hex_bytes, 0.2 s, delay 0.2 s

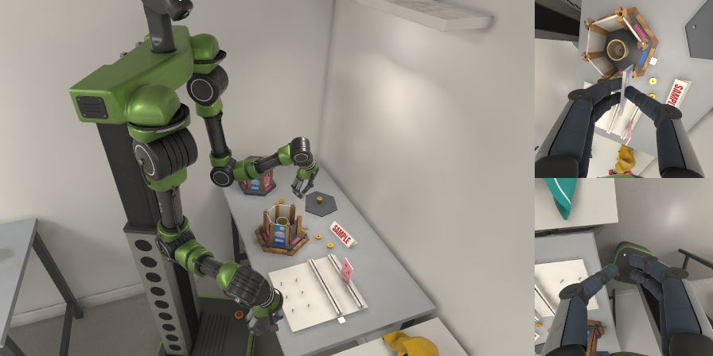R -5 964 542, -11 99 -3, -94 -11 -33, 16, tips 0 -17 145, 12 16 146, -12 16 147. L 147 909 1099, -19 98 -5, 84 19 52, 0, tips 0 8 144, 12 -7 146, -12 -6 146. Base. Camera 2020, 0 60 80, 100 -1 0

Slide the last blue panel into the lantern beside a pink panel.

800800800800800800DF380080080080080080080080080081880584A7FA80D831FFF8008008008008107F4800800800800800800
